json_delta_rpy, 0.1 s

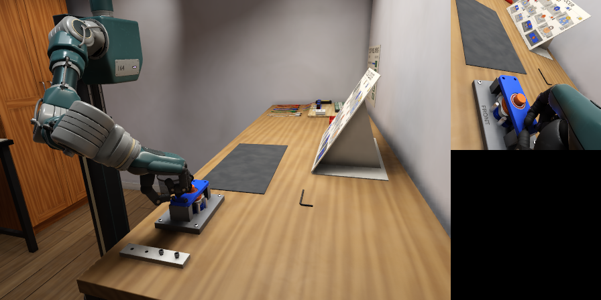R 540 -443 54, 11 14 -98, 64 74 18, 2, tips 19 34 106, 18 58 108, 7 44 70, -10 41 62, -21 40 56. Base. Camera 832 -896 318, -35 89 -30, 94 35 -6

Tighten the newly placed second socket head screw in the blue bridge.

{"arm": {"thumb": {"thumb_x": -3.4, "thumb_y": 1.1, "thumb_z": 0.0}, "index": {"index_x": 2.9, "index_y": -1.5, "index_z": -0.1}}}
